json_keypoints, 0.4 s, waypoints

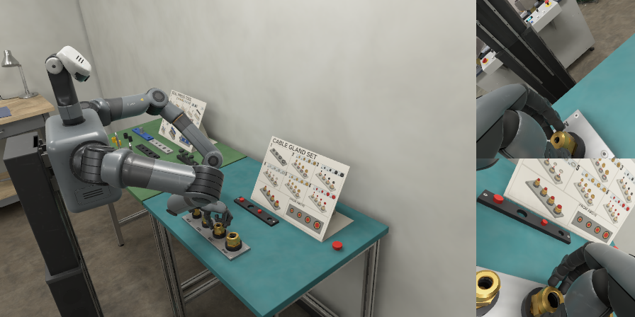R 446 -73 62, 0 0 -100, 98 -18 0, 35, tips 16 20 124, 26 71 125, 6 71 125, -13 42 57. L 412 93 61, 0 0 -100, 99 12 0, 22, tips 17 -27 124, 25 -66 125, 6 -66 124, -13 -42 57. Base. Camera 68 -1247 959, 34 82 -45, 90 -42 -9
{"right": {"points": [445.9, -72.9, 181.8, 418.8, -68.6, 61.8, 472.6, -78.3, 61.8], "thumb": [16.2, 20.2, 123.9], "index": [25.7, 71.3, 124.8], "middle": [5.6, 71.4, 124.8], "ring": [-13.5, 42.3, 57.1]}, "left": {"points": [411.7, 92.4, 180.7, 432.6, 95.4, 60.7, 390.6, 90.4, 60.8], "thumb": [17.0, -27.2, 123.6], "index": [25.3, -66.3, 124.7], "middle": [5.6, -65.7, 124.4], "ring": [-13.4, -41.7, 56.8]}, "base": [0.0, 0.0, 0.000]}

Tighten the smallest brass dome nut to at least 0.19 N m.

{"right": {"points": [445.6, -73.5, 182.3, 420.6, -91.9, 62.4, 469.8, -54.9, 62.2], "thumb": [16.2, 17.2, 123.9], "index": [25.7, 75.3, 124.8], "middle": [5.6, 75.4, 124.8], "ring": [-13.5, 41.3, 59.1]}, "left": {"points": [410.4, 93.6, 180.4, 424.4, 112.9, 60.4, 395.8, 74.3, 60.4], "thumb": [17.0, -24.2, 123.6], "index": [25.3, -69.3, 124.7], "middle": [5.6, -68.7, 124.4], "ring": [-13.4, -40.7, 59.8]}}
